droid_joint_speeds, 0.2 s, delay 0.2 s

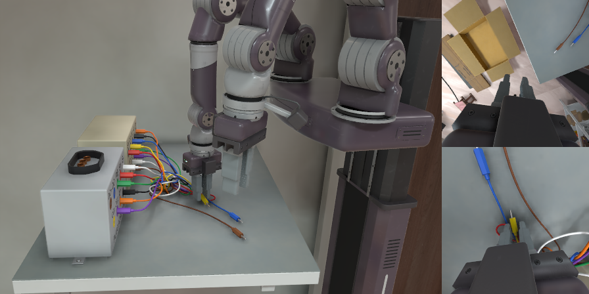R joints -23 48 32 101 11 -1 -95, 347 -65 26, 0 0 -100, 95 31 -1, 19. L joints 23 15 23 113 6 28 -75, 371 308 236, 3 -4 -100, -72 -69 1, 25. Torso joints 859. Base. Camera 561 895 524, -25 -91 -34, -97 25 4

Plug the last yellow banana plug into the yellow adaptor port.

[0.17, -0.49, 0.98, -0.79, 0.16, 0.40, -0.28, 0.80, 0.01, 0.11, -0.18, 0.09, 0.01, -0.02, -0.02, 0.74, -0.001, 0.000, 0.000, 0.00]
